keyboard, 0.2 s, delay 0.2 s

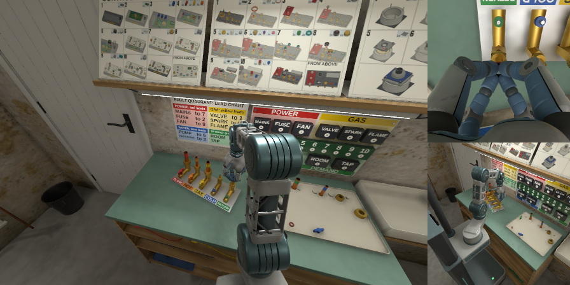R 99 607 499, 0 100 0, -24 0 97, 7, tips 0 -13 158, 13 0 158, 0 13 158, -13 0 158. Base. Camera 734, 0 61 79, 100 0 0

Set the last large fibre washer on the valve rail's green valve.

> f6 x7
